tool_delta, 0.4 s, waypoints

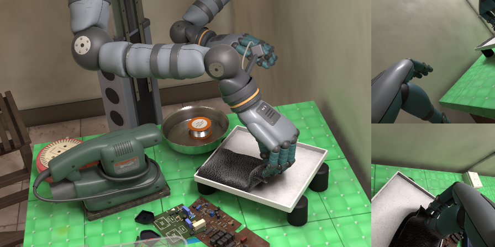R 93 744 875, -7 100 4, 85 8 -52, 3, tips 15 34 125, 22 53 126, 4 51 127, -13 47 122, -28 49 109. L 83 771 1227, 60 66 -46, -52 75 40, 96, tips 15 12 123, 21 -106 124, 4 -106 125, -13 -107 122, -28 -104 102. Camera 841, -6 59 81, 100 10 0

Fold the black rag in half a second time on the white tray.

R499456478488500500497t502520493i499490496m501492496r500501500l500500500 L500500500
